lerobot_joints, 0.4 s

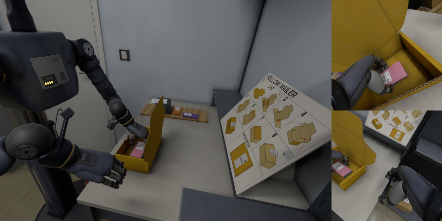R joints 17 53 -20 124 59 -69 33, 462 -201 169, -9 33 -94, 97 26 0, 59, tips 15 10 124, 21 84 125, 4 84 125, -13 85 121, -28 87 109. L joints 15 19 -48 116 -5 -89 53, 445 73 32, 0 0 -100, -100 -5 0, 51, tips 14 -13 124, 21 -78 125, 4 -78 125, -13 -78 121, -28 -75 109. Torso joints 779. Base. Camera 702 -480 564, -21 86 -47, 97 26 4
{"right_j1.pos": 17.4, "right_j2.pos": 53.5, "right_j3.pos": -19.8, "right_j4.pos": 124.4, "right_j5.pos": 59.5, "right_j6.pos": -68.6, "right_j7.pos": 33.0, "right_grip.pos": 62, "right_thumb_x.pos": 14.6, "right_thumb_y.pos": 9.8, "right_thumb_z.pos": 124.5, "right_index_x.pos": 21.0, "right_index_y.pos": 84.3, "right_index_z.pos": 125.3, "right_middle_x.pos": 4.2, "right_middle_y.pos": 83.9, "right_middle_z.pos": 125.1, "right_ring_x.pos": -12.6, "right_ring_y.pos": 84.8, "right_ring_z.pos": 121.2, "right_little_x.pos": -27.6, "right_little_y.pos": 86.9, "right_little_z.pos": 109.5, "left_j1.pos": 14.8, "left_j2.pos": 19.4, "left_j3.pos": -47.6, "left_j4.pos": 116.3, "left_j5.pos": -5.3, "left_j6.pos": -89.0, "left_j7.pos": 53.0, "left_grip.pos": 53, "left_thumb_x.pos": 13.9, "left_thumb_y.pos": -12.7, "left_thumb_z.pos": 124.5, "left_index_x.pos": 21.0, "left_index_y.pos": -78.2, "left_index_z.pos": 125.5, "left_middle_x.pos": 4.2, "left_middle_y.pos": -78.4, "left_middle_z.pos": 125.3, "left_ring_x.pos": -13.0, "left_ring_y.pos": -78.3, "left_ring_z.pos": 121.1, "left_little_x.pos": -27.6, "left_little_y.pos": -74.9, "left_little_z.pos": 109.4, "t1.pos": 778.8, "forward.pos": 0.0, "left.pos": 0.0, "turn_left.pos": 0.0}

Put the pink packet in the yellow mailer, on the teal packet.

{"right_j1.pos": 17.4, "right_j2.pos": 53.4, "right_j3.pos": -19.8, "right_j4.pos": 124.4, "right_j5.pos": 59.5, "right_j6.pos": -68.6, "right_j7.pos": 33.1, "right_grip.pos": 61, "right_thumb_x.pos": 14.6, "right_thumb_y.pos": 9.7, "right_thumb_z.pos": 124.5, "right_index_x.pos": 20.9, "right_index_y.pos": 83.8, "right_index_z.pos": 125.3, "right_middle_x.pos": 4.2, "right_middle_y.pos": 84.1, "right_middle_z.pos": 125.1, "right_ring_x.pos": -12.6, "right_ring_y.pos": 85.0, "right_ring_z.pos": 121.2, "right_little_x.pos": -27.5, "right_little_y.pos": 86.8, "right_little_z.pos": 109.5, "left_j1.pos": 14.6, "left_j2.pos": 19.5, "left_j3.pos": -47.5, "left_j4.pos": 116.4, "left_j5.pos": -5.4, "left_j6.pos": -88.8, "left_j7.pos": 53.1, "left_grip.pos": 37, "left_thumb_x.pos": 15.5, "left_thumb_y.pos": -28.7, "left_thumb_z.pos": 122.5, "left_index_x.pos": 20.5, "left_index_y.pos": -69.5, "left_index_z.pos": 124.4, "left_middle_x.pos": 4.4, "left_middle_y.pos": -73.3, "left_middle_z.pos": 124.2, "left_ring_x.pos": -12.8, "left_ring_y.pos": -76.2, "left_ring_z.pos": 121.6, "left_little_x.pos": -27.6, "left_little_y.pos": -74.8, "left_little_z.pos": 109.4, "t1.pos": 778.8, "forward.pos": -0.1, "left.pos": 0.0, "turn_left.pos": 0.0}
